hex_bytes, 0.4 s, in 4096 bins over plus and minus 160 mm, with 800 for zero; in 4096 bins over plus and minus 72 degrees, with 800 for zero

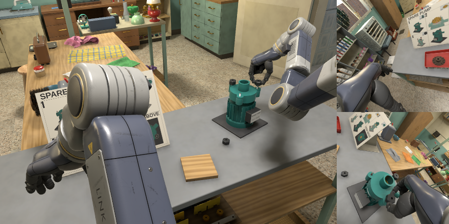R 340 473 964, 0 100 0, -89 0 46, 11, tips 15 29 124, 16 64 125, 6 45 63, -10 42 56, -22 42 51. L -163 338 307, 0 100 0, 89 0 -45, 96, tips 15 12 123, 21 -106 124, 4 -106 125, -13 -107 122, -28 -104 102. Base. Camera 667, -2 53 85, 100 4 0

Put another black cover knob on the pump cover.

7FB80387C800800800FFF800800800800800800800800800800800800800800800800800800800800800000800800800800800800800800800800800800800800800800800800
